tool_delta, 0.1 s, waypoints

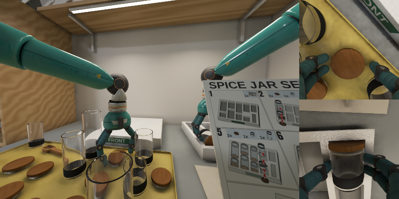R 232 175 381, 0 100 0, -100 0 7, 51, tips 0 -37 145, 12 31 146, -12 31 146. L -108 210 328, -1 100 -1, 85 2 53, 72, tips 0 45 146, 12 -44 146, -12 -44 147. Base. Camera 236, 0 8 100, 100 0 0

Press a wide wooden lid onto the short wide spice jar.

R500500500500499500492t500499500i500501500m500501500 L500500500501501500476t500487500i500512500m500512500 B500500500
